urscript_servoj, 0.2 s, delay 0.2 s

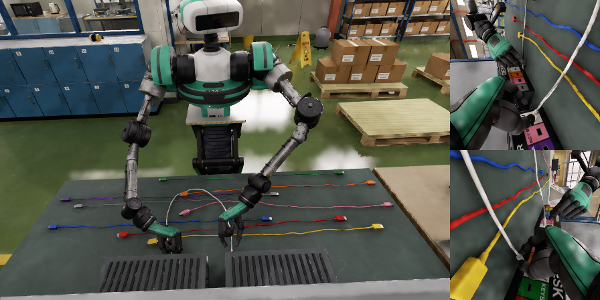R joints 41 25 -40 51 100 -48 -137, 622 -150 18, 69 17 -70, -22 97 2, 0, tips 14 38 124, 21 59 127, 6 44 69, -10 40 62, -21 40 56. L joints 69 33 -97 77 65 -11 -50, 602 44 65, 71 -1 -70, 1 100 1, 11, tips 16 -28 124, 15 -65 125, 7 -43 74, -10 -40 66, -21 -39 60. Torso joints 338. Base. Camera 1079 38 795, -81 0 -59, 2 100 -3
servoj([0.7170, 0.4338, -0.7003, 0.8910, 1.7448, -0.8409, -2.3850]) # right
rq_move(255) # right
set_thumb([0.014, 0.038, 0.124]) # right
set_index([0.021, 0.059, 0.127]) # right
set_middle([0.006, 0.044, 0.069]) # right
set_ring([-0.010, 0.040, 0.062]) # right
set_little([-0.021, 0.040, 0.056]) # right
servoj([1.1991, 0.5733, -1.7014, 1.3487, 1.1337, -0.1887, -0.8703]) # left
rq_move(225) # left
set_thumb([0.016, -0.028, 0.124]) # left
set_index([0.015, -0.065, 0.125]) # left
set_middle([0.007, -0.043, 0.074]) # left
set_ring([-0.010, -0.040, 0.066]) # left
set_little([-0.021, -0.039, 0.060]) # left
set_torso([0.338])
set_base([0.000, 0.000, 0.0000])

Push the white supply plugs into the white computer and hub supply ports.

servoj([0.7173, 0.4303, -0.7079, 0.8735, 1.7359, -0.8416, -2.3868]) # right
set_thumb([0.019, 0.055, 0.119]) # right
set_index([0.020, 0.038, 0.119]) # right
set_middle([0.006, 0.044, 0.065]) # right
set_ring([-0.009, 0.041, 0.057]) # right
set_little([-0.021, 0.041, 0.052]) # right
servoj([1.2043, 0.5706, -1.7085, 1.3441, 1.1459, -0.1852, -0.8766]) # left
set_thumb([0.015, -0.028, 0.124]) # left
set_middle([0.006, -0.043, 0.074]) # left
set_base([0.000, 0.000, -0.0004])
